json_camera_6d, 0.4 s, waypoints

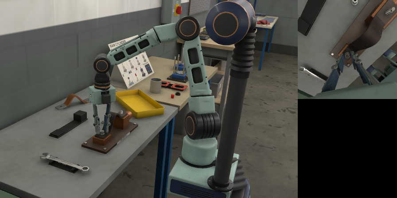R -198 121 1362, -6 93 36, 87 -13 48, 25. Base. Camera 704, 7 -93 -37
{"arm": {"position": [-0.198, 0.121, 1.362], "rotation": [-0.494, -0.343, 0.799, 0.867, -0.131, 0.480], "gripper": 0.025}, "base": [0.000, 0.000, 0.000]}

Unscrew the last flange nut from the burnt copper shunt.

{"arm": {"position": [-0.198, 0.122, 1.362], "rotation": [-0.496, -0.343, 0.798, 0.866, -0.132, 0.482], "gripper": 0.009}, "base": [0.000, 0.000, 0.000]}
